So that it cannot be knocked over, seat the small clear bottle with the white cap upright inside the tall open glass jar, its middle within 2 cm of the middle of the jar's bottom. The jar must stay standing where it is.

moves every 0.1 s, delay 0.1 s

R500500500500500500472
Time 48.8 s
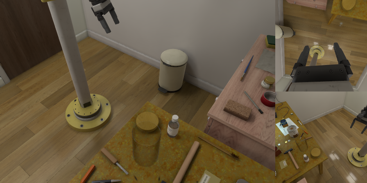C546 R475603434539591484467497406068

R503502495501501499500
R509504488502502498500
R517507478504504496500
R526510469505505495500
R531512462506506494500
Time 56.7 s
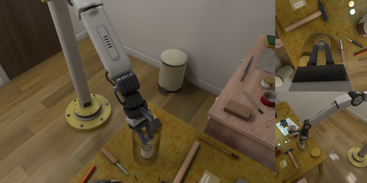C546 R508644333531588464424500435020

R500501500
hold
hold
R500501500500500500510
R500501500500500500508
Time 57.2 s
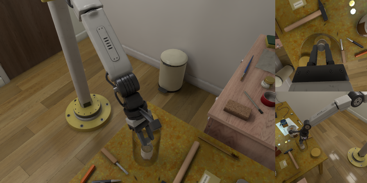C546 R508644333531588464424500435020

hold
hold
hold
hold
R500491500
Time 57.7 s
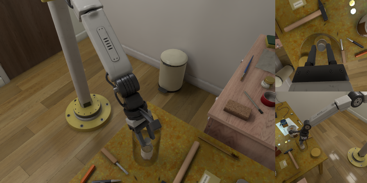C546 R508644333531588464424500435028

R500481500
R500468499
R500459500
R500455500
R500458501
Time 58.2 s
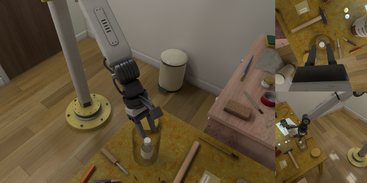C546 R508629333531588464424500435028

R500468500
R500480500
R500491500
hold
hold
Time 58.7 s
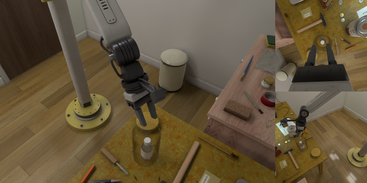C546 R508617333531588464424500435028

hold
hold
hold
hold
hold
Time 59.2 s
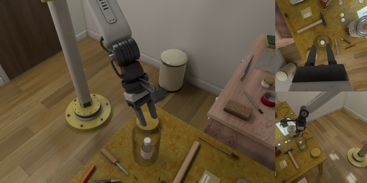C546 R508617333531588464424500435028

hold
hold
hold
hold
hold
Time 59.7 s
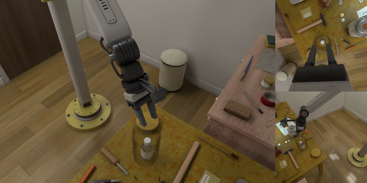C546 R508617333531588464424500435028

done
